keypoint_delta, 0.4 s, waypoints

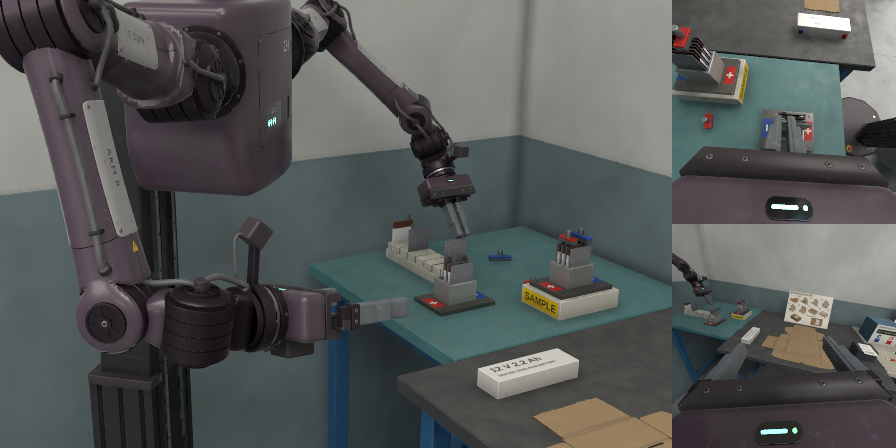R 29 381 941, 77 14 62, 63 -21 -75, 110. L 265 579 1828, 29 78 -55, -88 0 -47, 7. Base. Camera 732, 0 29 96, 100 -1 0

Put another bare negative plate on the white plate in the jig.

R500500500500500500500500500 L500507500506500503494500496 B500500500
